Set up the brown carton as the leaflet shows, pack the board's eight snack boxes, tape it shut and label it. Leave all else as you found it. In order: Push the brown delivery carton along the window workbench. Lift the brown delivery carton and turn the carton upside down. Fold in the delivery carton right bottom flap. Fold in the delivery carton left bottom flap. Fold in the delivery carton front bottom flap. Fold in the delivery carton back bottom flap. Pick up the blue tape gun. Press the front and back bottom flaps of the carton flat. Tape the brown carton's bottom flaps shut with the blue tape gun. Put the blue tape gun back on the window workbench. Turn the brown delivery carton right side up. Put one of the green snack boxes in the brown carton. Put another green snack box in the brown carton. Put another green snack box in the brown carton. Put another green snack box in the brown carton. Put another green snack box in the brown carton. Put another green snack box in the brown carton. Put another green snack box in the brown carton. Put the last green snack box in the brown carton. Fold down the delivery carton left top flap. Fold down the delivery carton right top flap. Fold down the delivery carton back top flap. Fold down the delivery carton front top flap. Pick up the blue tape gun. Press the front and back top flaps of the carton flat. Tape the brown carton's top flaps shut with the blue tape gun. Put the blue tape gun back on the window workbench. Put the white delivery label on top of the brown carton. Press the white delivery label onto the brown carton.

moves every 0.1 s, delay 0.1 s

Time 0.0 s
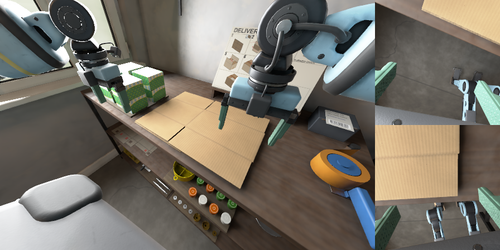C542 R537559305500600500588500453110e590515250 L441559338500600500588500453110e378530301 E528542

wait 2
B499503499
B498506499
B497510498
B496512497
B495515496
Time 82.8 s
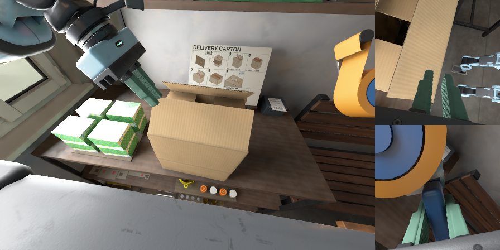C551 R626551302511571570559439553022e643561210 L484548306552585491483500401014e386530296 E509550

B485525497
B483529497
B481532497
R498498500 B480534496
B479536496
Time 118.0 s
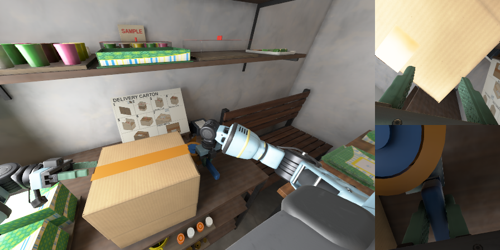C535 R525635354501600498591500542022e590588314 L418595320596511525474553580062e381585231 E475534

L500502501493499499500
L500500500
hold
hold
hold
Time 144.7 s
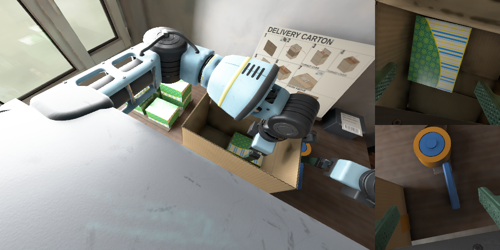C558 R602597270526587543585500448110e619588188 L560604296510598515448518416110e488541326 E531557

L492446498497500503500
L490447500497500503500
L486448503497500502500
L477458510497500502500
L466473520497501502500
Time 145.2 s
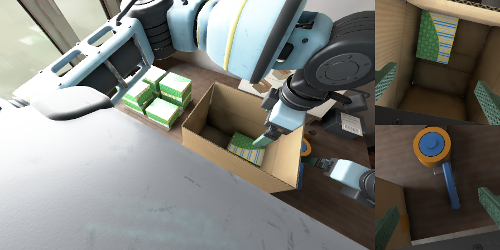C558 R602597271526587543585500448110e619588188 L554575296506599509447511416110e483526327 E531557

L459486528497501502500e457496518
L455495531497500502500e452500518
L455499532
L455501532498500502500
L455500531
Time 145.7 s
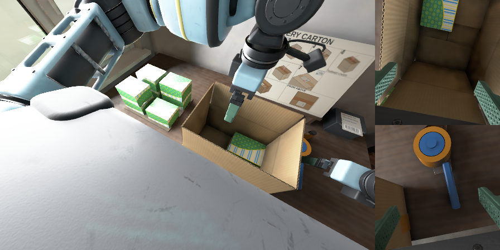C558 R602597270526587542585500448110e619588188 L533567310503600504446505416110e461525336 E531557

L455501532498500502500
L455501532e450506502
L454502532499500501500e451504498
L454504531499500501500
L453508531
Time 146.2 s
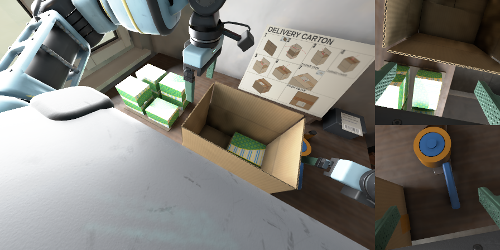C558 R602596270526587543585500448110e619588188 L509568328501600501446502416110e434529339 E531557

L453513530499500501500
L453515530
L452516529
L452516529e458508482
L452517529e463505481
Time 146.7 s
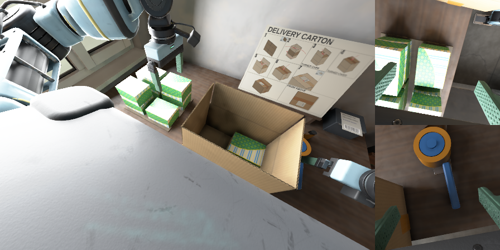C558 R602597271526587543585500448110e619588188 L483574344500600500446500416110e409536333 E531557

L453517530
L453517529
L452518529
L452517530
L452517530
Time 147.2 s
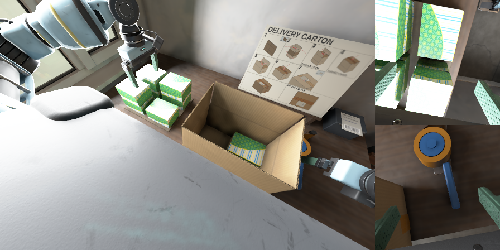C558 R602596270526587543585500448110e619588188 L457584360500600500446500416110e391540323 E531557

L453517529
L453516529
L463513523
L482506511
hold
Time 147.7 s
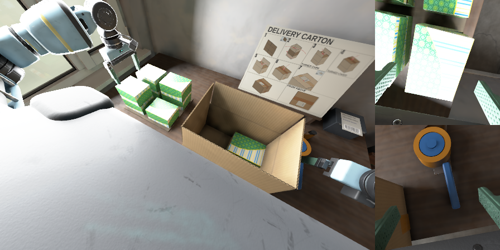C558 R602596270526587543585500448110e619588188 L433592375500600499446500416110e384542317 E531557

hold
hold
hold
L499513500
L499525501500501500500
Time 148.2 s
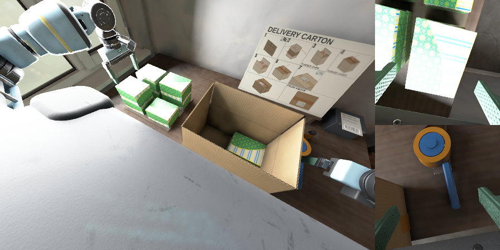C558 R602596270526587543585500448110e619588188 L432592375500600500446500416110e383542316 E531557

L499529501
L499526501500501500500
L500524500
L500520499
L500512500
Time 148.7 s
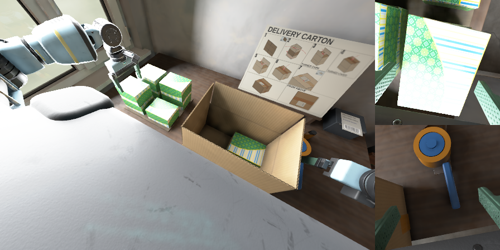C558 R602596270526587543585500448110e619588188 L432606376500600500445500417110e384545316 E531557

L500504500
hold
hold
L500500500500500500493
hold
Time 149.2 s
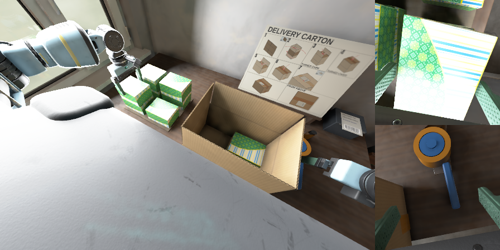C558 R602596270526587543585500448110e619588188 L432609376500600500445500417110e384545317 E531557

L500500500500500500493
L500500500500500500493
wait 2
L500500500500500500493
L500500500500500500504
L500498500
L500485500e499492500
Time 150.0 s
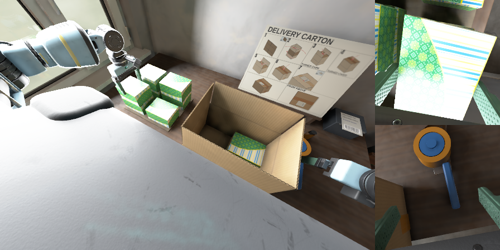C558 R602596270526587543585500448110e619588188 L432609376500600500445500417100e384545317 E531557

L500473500e498491498
L500478500
L500492499
L500499500
hold
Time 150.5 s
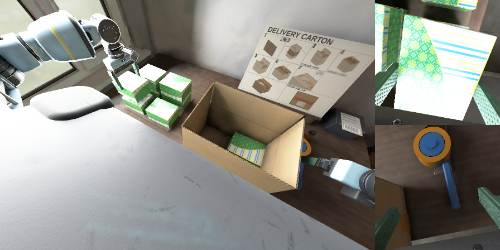C558 R602597271526587543585500448110e619588189 L432602376500600500445500417100e383543316 E531557

L501496499
L509478495
L518459489
L529455482499500501500
L535462477498500501500
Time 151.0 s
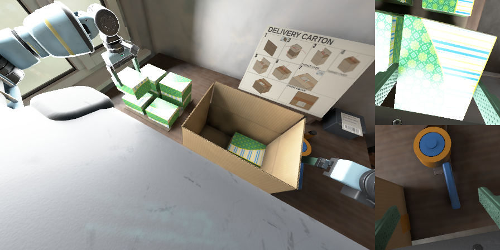C558 R602596270526587543585500448110e619588188 L436593373500600500445500417100e384542317 E531557

L539469475498500501500
L541473474498500501500
L542474473498500501500e522491517
L542474473497500501500e524489517
L542475473497500501500e529487518
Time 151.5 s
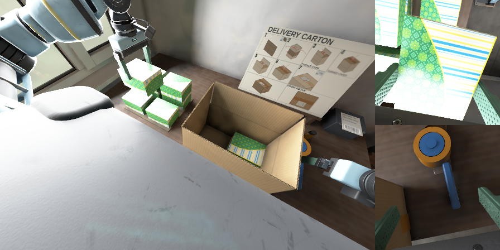C558 R602596270526587542585500448110e619588188 L456576360498600497445496417100e393538324 E531557

L542475473498500501500
L542475473498499501500
L542475473498499501500e533477513
L542475473498500502500e533467509
L541475473498500502500e536467507
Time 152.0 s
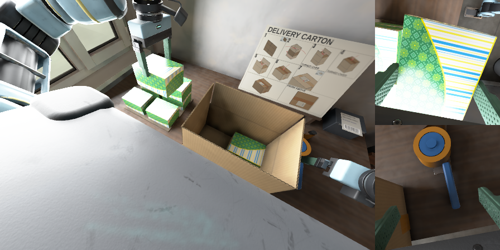C558 R602597271526587542585500448110e619588188 L479563345495600493446491416100e409530333 E531557

Re500500501 L542478471498500501500e537470504
L542483469498500501500e538473502
L541488466498500501500e539481502
L541494464498500501500e541486501
L541497463498500500500e541490500
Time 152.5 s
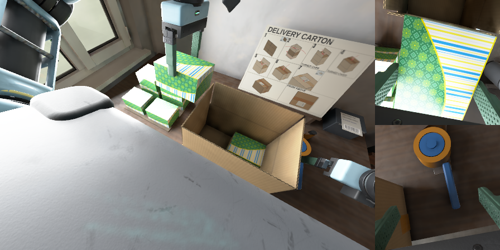C558 R602597271526587543585500448110e619588188 L501553329492599489446487417100e430515335 E531557

L540498462498499500500e542491498
L540499462e543490495
L540499462499500501500e545490492
L540500462498500501500e546493490
L540499461498500501500e545494487
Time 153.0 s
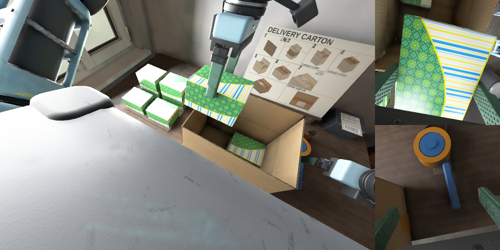C558 R602597271526587542585500448110e619588188 L523552309491599487447484417100e454510333 E531557

L540499462498500500500e544494484
L540501462498500500500e545496481
L538506463499500501500e542499480
L534516466499500501500e538505482
L523531474e528515491
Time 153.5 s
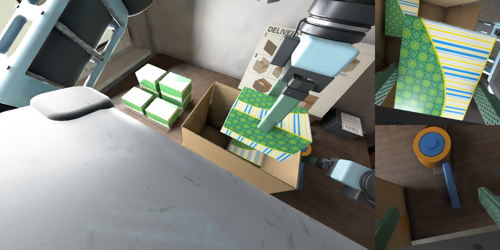C558 R602596270526587542585500448110e619588189 L544553288489598484448480417100e478507323 E531557

Re499501500 L512544484e517527502
L504551490e511531506
L501552493e508527505
L500550495e505525505
L499547497e504523504
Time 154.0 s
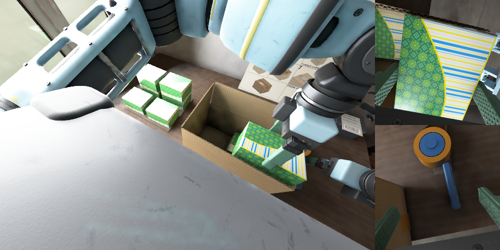C558 R602597270526587543585500448110e619589188 L551576278489598483448480417100e488519322 E531557

L499545498e504523503
L500545500e504523502
L500545500e505524501
L500544500e505524500
L500543500e504524500
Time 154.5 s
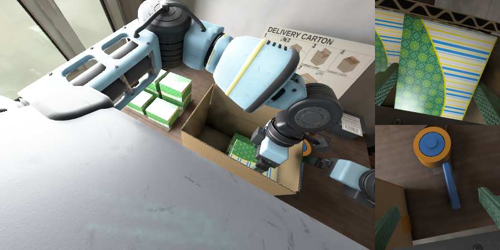C558 R602597271526587542585500448110e619589188 L551601278489598483448480417100e491532323 E531557

L500540500e503523499
L500533501e503519498
L500523500e502513498
L500513500e501507499
Le500502500
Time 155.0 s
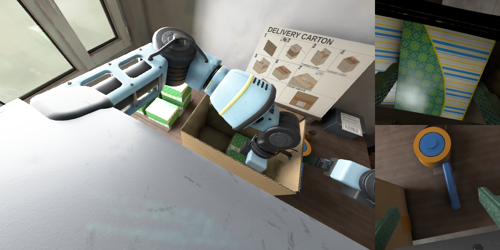C558 R602597271526587543585500448110e619589189 L551621278489598483448480417100e493543323 E531557

hold
L500499500499500500500
L500500500499500500510
hold
hold
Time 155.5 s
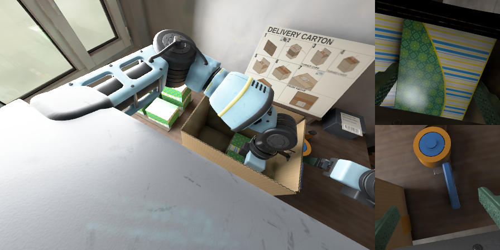C558 R602597271526587543585500448110e619589189 L551622278489598483448480417106e493544323 E531557

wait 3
L500499500
L501486502
L502470505501500501500
L500458507503500501500e497472501
L499452507504500501500e496466500
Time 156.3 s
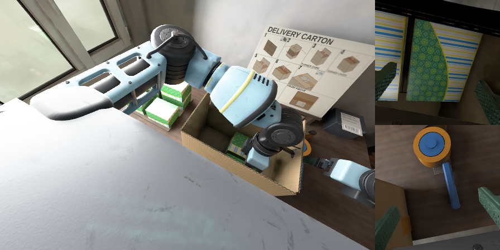C558 R602597271526587543585500448110e619589188 L551615279489598483448480417110e492540323 E531557

L498448508505500501500e496465498
L497448508505500502500e495467497
L497448508505500502500e496468495
L497448508505500502500e494467494
L494449512506500502500
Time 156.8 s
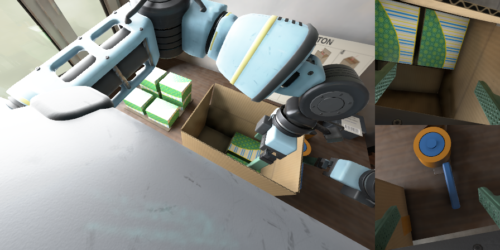C558 R602597271526587542585500448110e619589188 L550588283487599492448486416110e490522322 E531557

L489453517506499502500
L479468527505499501500
L470482536504500501500
L466493540503500501500e463494517
L465498541503500501500e462497516
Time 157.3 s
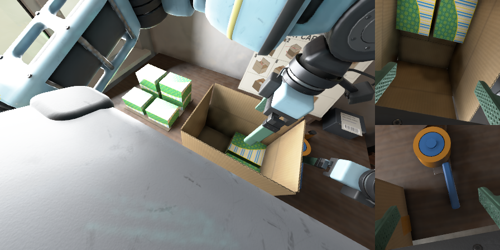C558 R602597271526587543585500448110e619589189 L542568295485599501449494414110e479511325 E531557

L464500540503500501500e461500515
L464501540503500502500e461504514
L464499541503500501500e459502511
L464501541503500501500e461504509
L465500541503500501500e461505507
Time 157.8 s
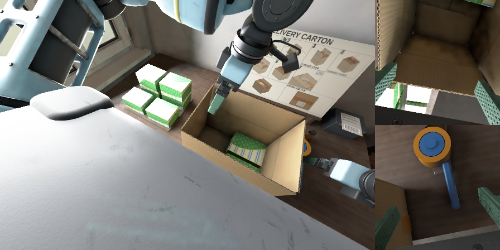C558 R602597270526587543585500448110e619589188 L522568317484598506449497414110e457511333 E531557

L466502541502500501500e463506505
L468507543502500501500e467509504
L471511546e469510503
L475519546
L479522547
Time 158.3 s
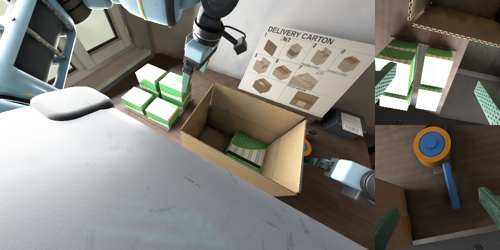C558 R602596270526587543585500448110e619589189 L505570340482598510449500414110e437515335 E531557

L480526547
L481525547501500500500
L481525547
L481525546e495513502
L481525547e499511502
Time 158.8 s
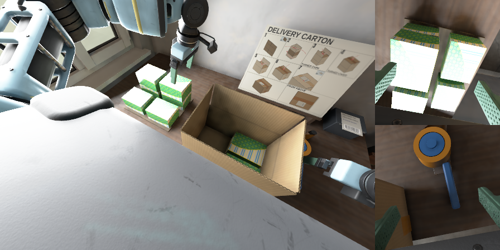C558 R602596270526587543585500448110e619589189 L494583365482598510449500414110e430525337 E531557

L483523544
L489515527
L497505509
hold
hold
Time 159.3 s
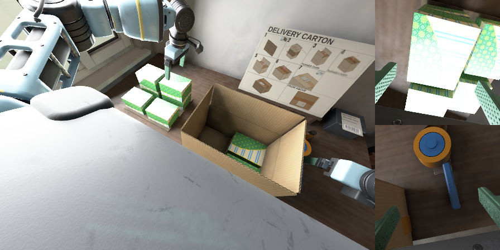C558 R602596270526587543585500448110e619589188 L486593383482598510449500414110e430529338 E531557

hold
hold
L501512501
L501524500500501500500
L501529500
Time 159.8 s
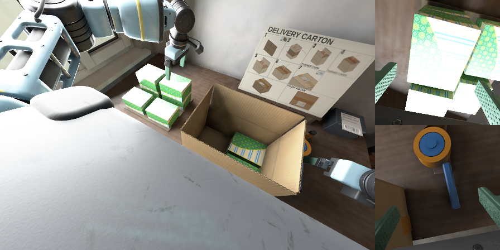C558 R602596270526587543585500448110e619589189 L487594383482598511449500414110e430530339 E531557

L500526500
L500524500
L500520500e503506501
L501512500
hold
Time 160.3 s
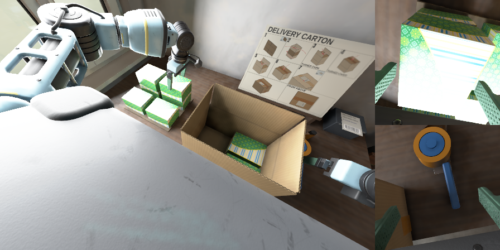C558 R602596270526587543585500448110e619589189 L487608382482598511448500414110e432536339 E531557

L500500500
hold
L499500500500500500493
hold
L500500500
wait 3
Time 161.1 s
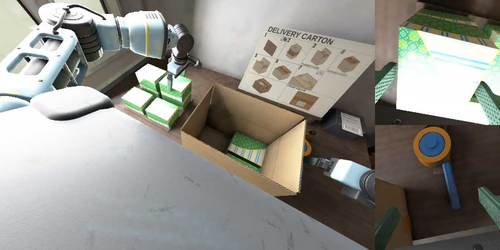C558 R602596270526587543585500448110e619589189 L487609383482598511448500414110e432536339 E531557

L500500500500500500493
hold
L500500500500500500493
hold
L500500500500500500493
L500500500500500500504
L500498500
L500486500
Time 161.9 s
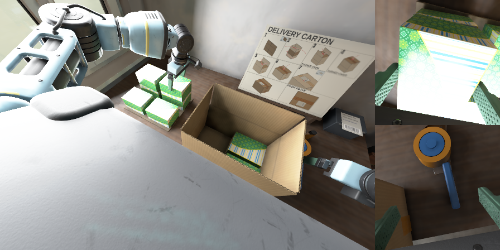C558 R602596270526587543585500448110e619589189 L487609383482598511448500414100e432536339 E531557

L500474500
L501478500
L500491499
hold
hold
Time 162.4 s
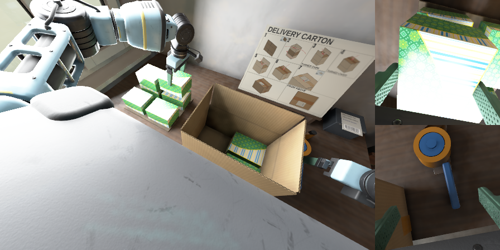C558 R602596270526587543585500448110e619589189 L487601382482598511448500414100e431533339 E531557

L497485482
L494471463
L495462456e476480492
L499462457501500499500e482479492
L505461461502500499500
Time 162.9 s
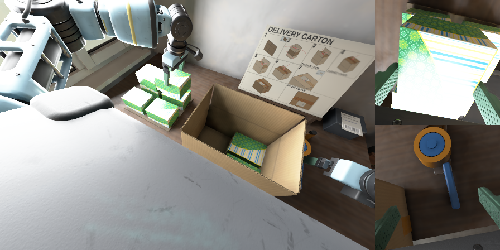C558 R602596270526587543585500448110e619589189 L485591370483598512448501415100e424528337 E531557

L510460464502500499500
L514460466502500499500
L517459468503500498500
L519459469503500498500e512475495
L520459469503500498500
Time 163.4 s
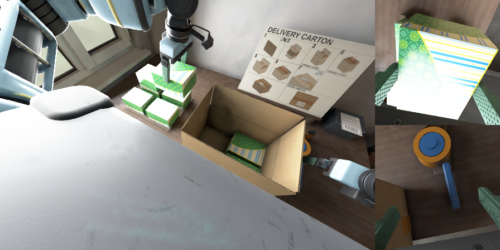C558 R602597271526587542585500448110e619589188 L491571352486598516448507415100e422519334 E531557

L523463468504500498500
L527469467504500498500
L533480466503500498500
L539488466502500498500e540482495
L542495467502500499500e544483493
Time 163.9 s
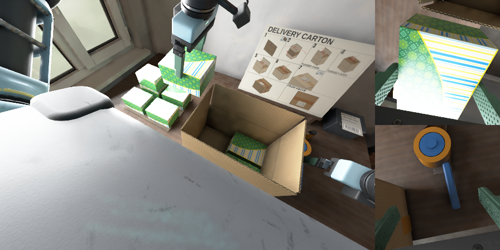C558 R602596270526587543585500448110e619589189 L504553334489597523449514415100e434506332 E531557

L542498467503500499500e545487492
L542500467503500498500e546490490
L541503469502500498500e544492488
L534519476502500498500e538501492
L525534485e531512498
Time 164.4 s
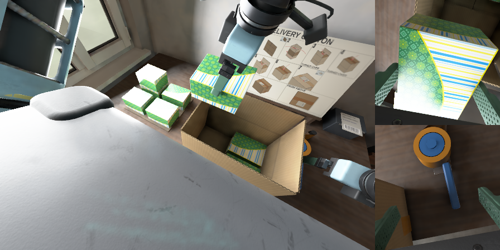C558 R602596271526587542585500447110e619589189 L527552316492596527449519416100e458500327 E531557

L513544497e518518504
L504550505e509523509
L499550507e505524510
L499548506e506522508
L499549503
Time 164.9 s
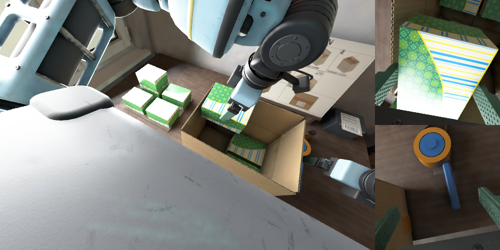C558 R602597271526587543585500448110e619589188 L534576314493596528450521416100e468510329 E531557

L500543501
L500542500
L500543500
L500543500e509522502
L500542500e509521501
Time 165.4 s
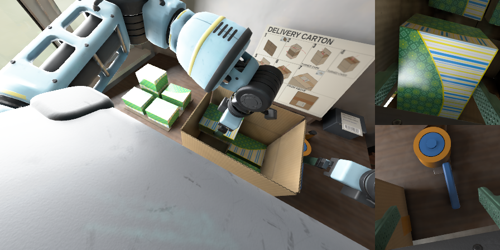C558 R602596270526587543585500448110e619589189 L533601315493596528449521416100e472523332 E531557

L500541500e509523500
L500538500e508523500
L500531500e507519499
L499524499
L500510500
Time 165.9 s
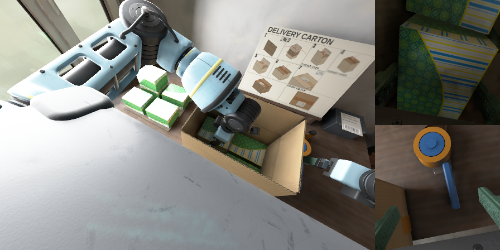C558 R602597270526587542585500448110e619589188 L533622315492596528449520416100e477535332 E531557

L500503500
hold
hold
L500500499500500500510
hold
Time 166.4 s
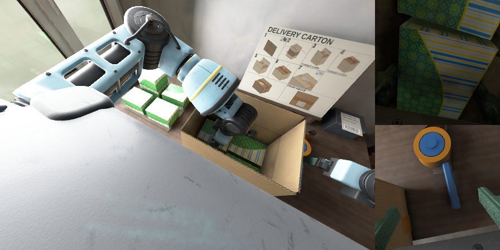C558 R602597271526587543585500448110e619589189 L533625315493596528449521416100e477537332 E531557

hold
hold
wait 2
L500497500
L501482496
L502465492
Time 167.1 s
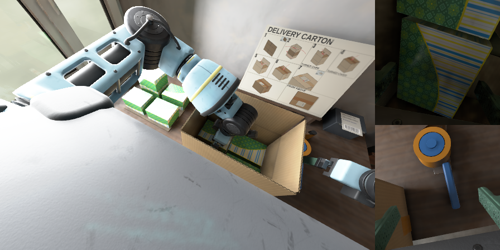C558 R602597270526587542585500448110e619589188 L533625315493596528449521416110e477537332 E531557

L502453491499500501500e498472497
L501448491497500502500e495469497
L501446492496500502500e492470497
L501445493496501503500e494472495
L501445493497501503500e496472493
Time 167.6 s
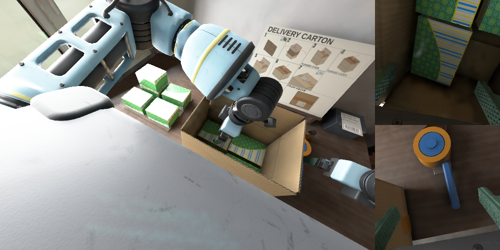C558 R602596270526587543585500448110e619589189 L534600310491597525449517416110e474523331 E531557

L501446493497500502500e495473493
L496447498496500502500
L489450505496500503500
L476467519496500503500
L465483531497501502500
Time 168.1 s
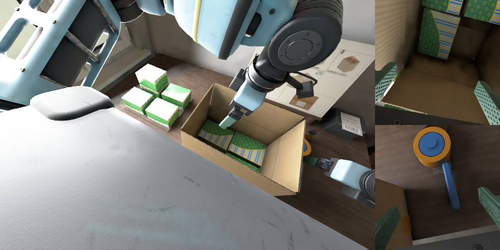C558 R602596270526587543585500448110e619589189 L532572309487597518448509415110e469509329 E531557

L459495537497501502500e452502512
L459499539497500502500
L460502539497500502500
L460504540498500502500
L461507541e460511503
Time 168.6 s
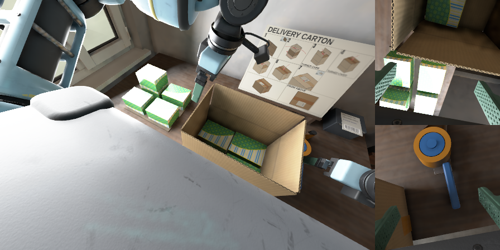C558 R602596270526587543585500448110e619589188 L512567328484598512447502415110e445512334 E531557

L462511543500500501500e462512501
L464514544e467513500
L465517545e470515500
L465516545500500500500e472513498
L465517545
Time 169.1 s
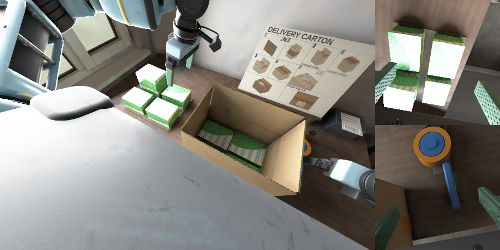C558 R602596271526587543585500448110e619589188 L492574351483598511446500416110e425519335 E531557

L465516545
L465516545
L465517545
L465516545e490508498
L465516545e494507499
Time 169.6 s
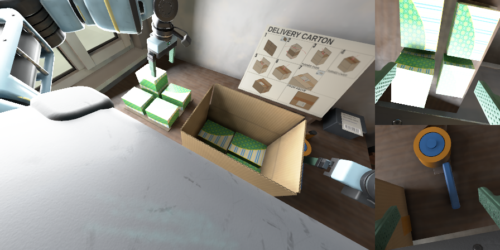C558 R602596270526587543585500448110e619589189 L473583376483598511446500416110e415527334 E531557

L466516545e499508501
L466517545e504509503
L468514542
L480510526
hold
